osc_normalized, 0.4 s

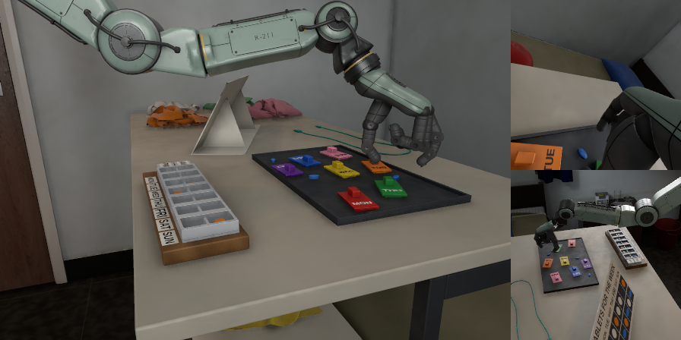R 840 -163 47, 0 0 -100, 79 -61 0, 39, tips 20 16 143, 20 95 142, 8 53 90, -13 48 80. Base. Camera 448 -745 230, 20 94 -29, 98 -22 -3

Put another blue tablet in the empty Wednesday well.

[0.000, 0.000, 0.000, 0.000, 0.000, 0.000, 0.63, 0.008, 0.062, -0.046, 0.013, -0.080, -0.039, 0.000, 0.000, 0.000, 0.000, 0.000, 0.000, 0.000, 0.000, 0.000]
